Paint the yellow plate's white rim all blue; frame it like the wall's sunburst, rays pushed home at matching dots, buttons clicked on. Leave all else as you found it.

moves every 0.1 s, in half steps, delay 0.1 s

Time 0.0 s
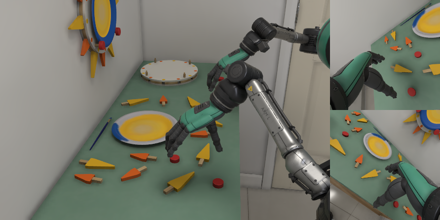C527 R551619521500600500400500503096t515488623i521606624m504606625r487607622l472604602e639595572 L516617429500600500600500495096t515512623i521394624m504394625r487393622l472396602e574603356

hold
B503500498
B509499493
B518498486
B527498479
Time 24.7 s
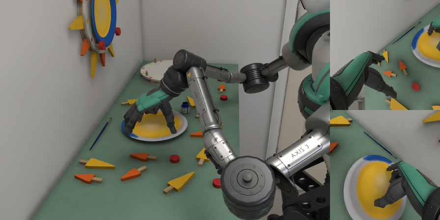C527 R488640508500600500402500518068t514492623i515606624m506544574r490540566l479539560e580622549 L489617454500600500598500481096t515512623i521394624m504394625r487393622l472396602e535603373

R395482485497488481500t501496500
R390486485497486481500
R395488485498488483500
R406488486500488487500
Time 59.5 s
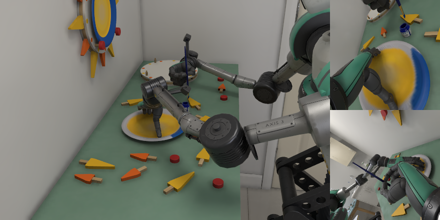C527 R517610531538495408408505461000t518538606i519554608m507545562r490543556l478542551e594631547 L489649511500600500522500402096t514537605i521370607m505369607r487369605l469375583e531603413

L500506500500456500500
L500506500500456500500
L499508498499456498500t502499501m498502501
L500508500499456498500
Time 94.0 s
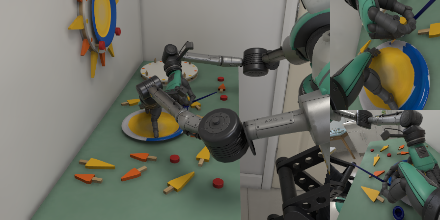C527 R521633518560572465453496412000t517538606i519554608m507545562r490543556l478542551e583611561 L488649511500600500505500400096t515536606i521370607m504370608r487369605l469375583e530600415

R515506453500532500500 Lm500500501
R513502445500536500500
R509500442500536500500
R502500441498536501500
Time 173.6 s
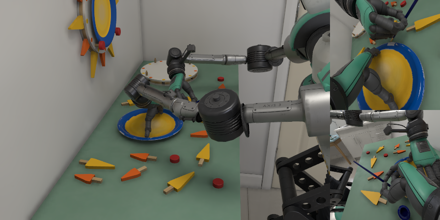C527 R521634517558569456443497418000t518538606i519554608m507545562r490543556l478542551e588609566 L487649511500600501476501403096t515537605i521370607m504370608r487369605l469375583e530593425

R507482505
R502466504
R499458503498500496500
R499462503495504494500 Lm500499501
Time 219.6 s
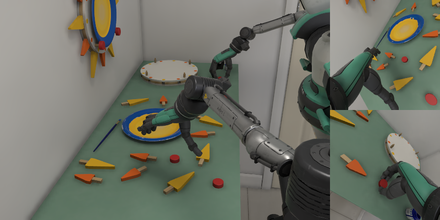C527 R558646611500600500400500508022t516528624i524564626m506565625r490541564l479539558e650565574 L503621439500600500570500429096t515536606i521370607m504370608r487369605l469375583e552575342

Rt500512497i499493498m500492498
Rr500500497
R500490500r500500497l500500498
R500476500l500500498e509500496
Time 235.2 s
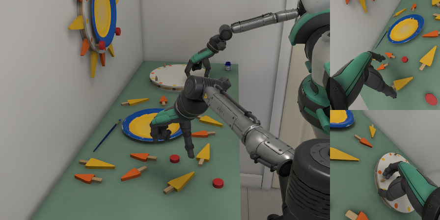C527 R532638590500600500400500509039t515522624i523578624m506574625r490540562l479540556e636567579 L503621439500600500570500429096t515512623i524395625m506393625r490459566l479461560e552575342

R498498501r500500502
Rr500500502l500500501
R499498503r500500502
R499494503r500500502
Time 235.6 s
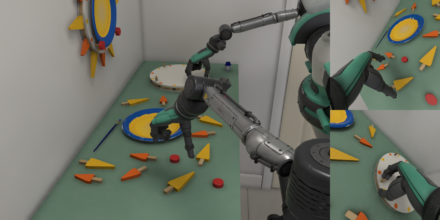C527 R531638590500600500400500509034t515522624i524572626m507571625r490540564l478540558e636567579 L503621439500600500570500429096t515512623i524395625m506393625r490459566l479461560e552575342

R500486500l501499501
R501466497
R505450493
R521450474
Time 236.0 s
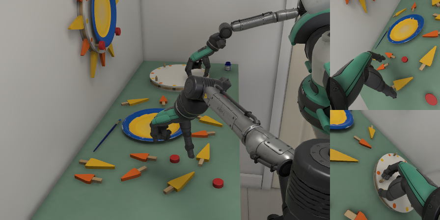C527 R531635591500600500400500509034t515522624i524572626m507571625r490540566l479539559e636567579 L503621439500600500570500429096t515512623i524395625m506393625r490459566l479461560e552575342

R538460450
R552468434
R556474428
R546482440
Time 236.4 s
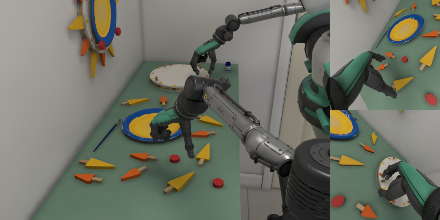C527 R538627582500600500400500509034t515522624i524572626m507571625r490540566l479539560e644561576 L503621439500600500570500429096t515512623i524395625m506393625r490459566l479461560e552575342

R533488457
R516494479
hold
hold
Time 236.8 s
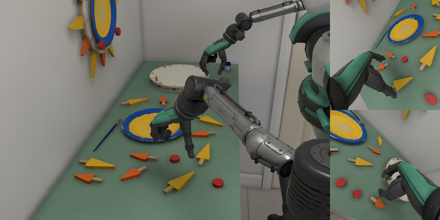C527 R545624573500600500400500509034t515522624i524572626m507571625r490540566l479539560e651556571 L503621438500600500570500429096t515512623i524395625m506393625r490459566l479461560e552575342

hold
hold
B500497498
B501488490
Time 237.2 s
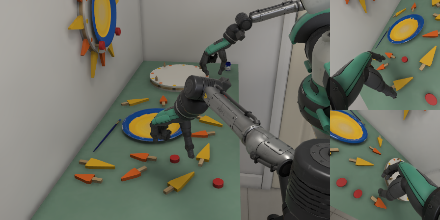C527 R545624573500600500400500509034t515522624i524572626m507571625r490540566l479539560e651556571 L503621439500600500570500429096t515512623i524395625m506393625r490459566l479461560e552575342

B502475479
L502498508498500501500 B503462468
R503506512498500501500 B503452461
B503444454
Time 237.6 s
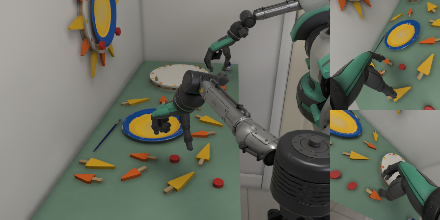C527 R552623584501600501401500514034t515522624i524572626m507571625r490540566l479539560e658556578 L503621452500600501567500426096t515512623i524395625m506393625r490459566l479461560e548575354

B503440451
B503440450
R500500500 B502444453
B502450458
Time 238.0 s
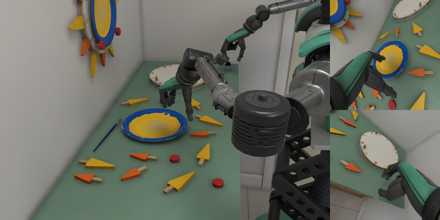C527 R574624617500600500404500527034t515522624i524572626m507571625r490540566l479539560e678556595 L508621492500600500556500417096t515512623i524395625m506393625r490459566l479461560e539575388

B502459466
B502471475
B501484486
hold
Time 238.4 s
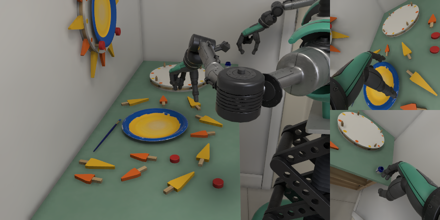C527 R594625638500600499407500536034t515522624i524572626m507571625r490540566l479539560e695556606 L516621521500600499548500412096t515512623i524395625m506393625r490459566l479461560e536575414

hold
hold
hold
hold
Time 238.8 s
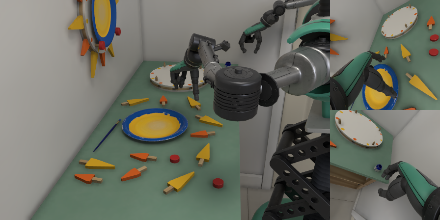C527 R595624639500600500407500537034t515522624i524572626m507571625r490540566l479539560e697556607 L516621522500600500547500412096t515512623i524395625m506393625r490459566l479461560e536575415

L492498488500492500500t500497501i500504501m500504500
L482498469500482500500t500492501i500509500m500510500
L471498450500470500500t500488501i500511500m500513500
L465496442500464500500t500488500i500508499m500513500
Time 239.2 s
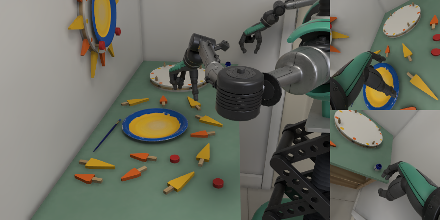C527 R596624639500600500407500537034t515522624i524572626m507571625r490540566l479539560e697556607 L515621520500600500552500415095t515509624i523400626m506397625r490459566l479461560e537575414

L459496435500460500500t500489500i500509499m500512500
L458496433500458500500t500488500i500512500m500512500
L460496433498456501500t500486500i500513500m500512500
L460496433498456501500t500488500i500511500m500511500
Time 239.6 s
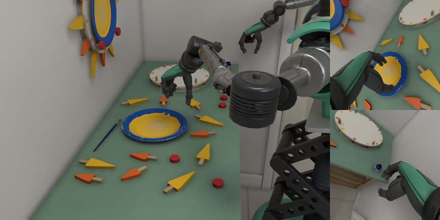C527 R595624639500600500407500537034t515522624i524572626m507571625r490540566l479539560e697556607 L507621507500600500573500431066t515494624i523413625m506413625r490459566l479461560e544574406

L459496431500458500500t501488499i500505500m500505499r500500499l500500499
L458496432499458498500t500501500i500501500m500501500l501500500
L458496432499458498500t500499500i500501500m500501500
L458496433498458501500t501486498i500509499m500509499r500500499l500500499
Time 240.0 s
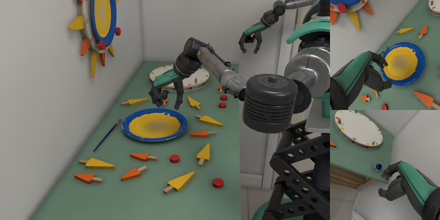C527 R595624639500600500407500537034t515522624i524572626m507571625r490540566l479539560e697556607 L499620494500600500590500456043t515481624i523423625m506423625r490459566l479461559e549574401

L458496432498458501500t500499500i500502500m500501500r500501500l500501500
L460496433498458501500t501489498i500506499m500505499r500500499l500500499
L458498433500458500500t499508501i500496501m500496501r500500501l500500501
L457500434500458500500
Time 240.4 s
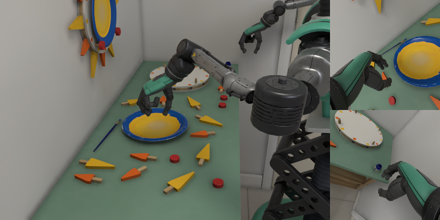C527 R595624639500600500407500537034t515522624i524572626m507571625r490540566l479539560e697556607 L490619480500600500599500484035t515477624i523427625m506426624r490460565l479461559e553574399

L455502435500458500500
L455504440499456498500
L454506442498456501500t500501500
L450510444498458501500
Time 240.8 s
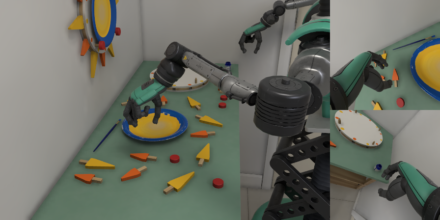C527 R595624639500600500407500537034t515522624i524572626m507571625r490540566l479539560e697556607 L481620467501600501599499514043t515482624i523425626m506424625r490460566l478461560e554574398

L449514445500458500500
L448516448500458500500
L447520450500458500500e472500520
L446522453498458501500
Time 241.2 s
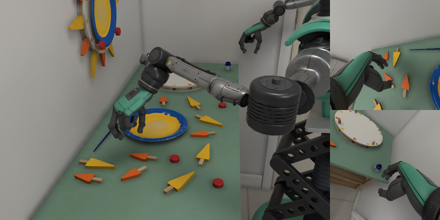C527 R595624639500600500407500537034t515522624i524572626m507571625r490540566l479539560e697556607 L471622456501600501591499542043t515482624i523424626m506424625r490460566l478461560e550575401

L442522455498458501500
L443528457500458500500
L441530457500458500500
L440532460500458500500
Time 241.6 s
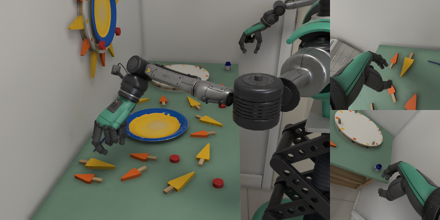C527 R595624639500600500407500537034t515522624i524572626m507571625r490540566l479539560e697556607 L460627447501600501574498567043t515482624i523424626m506424625r490460566l478461560e543575407

L443530466498460501500
L451528468498464501500
L464520476498474501500
L477512485500484500500
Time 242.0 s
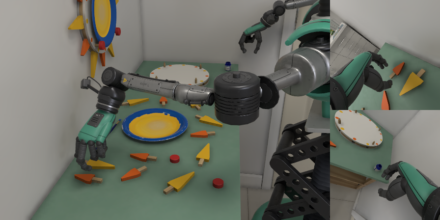C527 R595624639500600500407500537034t515522624i524572626m507571625r490540566l479539560e697556607 L448633440501600501553498585043t515482624i523424626m506424625r490460566l478461560e535578416

L490504494501492502500
L496500497
hold
hold
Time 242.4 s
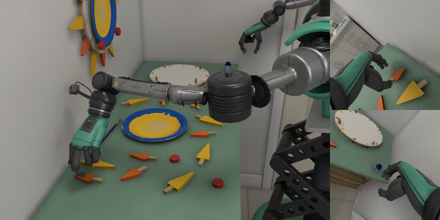C527 R595624639500600500407500537034t515522624i524572626m507571625r490540566l479539560e697556607 L445635438501600501546498589043t515482624i523424626m506424625r490460566l478461560e533578420

hold
L497518508
L494536514e492506515
L492544515498502501500e491508518
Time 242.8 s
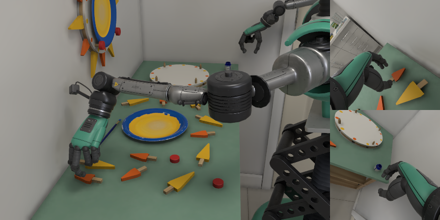C527 R595624639500600500407500537034t515522624i524572626m507571625r490540566l479539560e697556607 L445636438501600501546499589043t515482624i523424626m506424625r490460566l478461560e533579420

L494536510
L498530505
L501526502
L500516500
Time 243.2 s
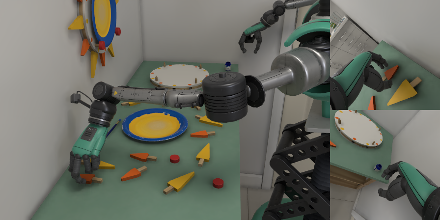C527 R595624639500600500407500537034t515522624i524572626m507571625r490540566l479539560e697556607 L444644440500600500547499588043t515482624i523424626m506424625r490460566l478461560e531581423

hold
hold
Lt500497500i500504500m500503500
Lt500495500i500506500m500505500
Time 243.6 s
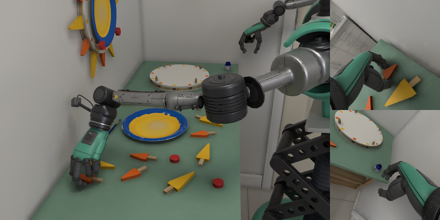C527 R595624639500600500407500537034t515522624i524572626m507571625r490540566l479539560e697556607 L444646440500600501547499588043t515482624i523424626m506424625r490460566l478461560e531581424

Li500506500
Lt500496500i500506500m500505500
Lt500496500i500506500m500505500
Lt500496500i500506500m500505500
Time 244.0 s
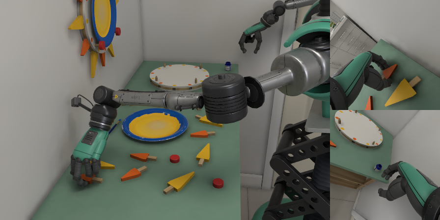C527 R595624639500600500407500537034t515522624i524572626m507571625r490540566l479539560e697556607 L444646440500600501547499588033t515478624i523431626m506429625r490460566l478461560e531581424

Lt500496500i500506500m500505500
Lt500501500i500501499m500505500
Lt500498500i500503499m500501500
Lt501493499i500504499m500501499r500500499l501500499
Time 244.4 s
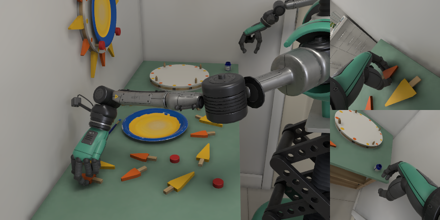C527 R595624639500600500407500537034t515522624i524572626m507571625r490540566l479539560e697556607 L444646440500600501547499588026t515476625i524436626m506434626r490460566l478461560e531581424

Lt501487497i499506499m500502498r500500497l501500497
Lt501486497m500504498
Lt501488497i499507498m500505498r500500497
Lt502488497i499508498m500506498r500500497l501500497
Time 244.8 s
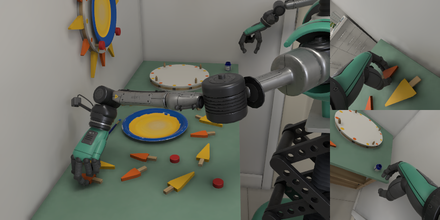C527 R595624639500600500407500537034t515522624i524572626m507571625r490540566l479539560e697556607 L444646440500600501547499588024t514474624i524436626m506434625r490460564l479461557e531581424

hold
Lr500500497
Lr500500497l500500498
hold
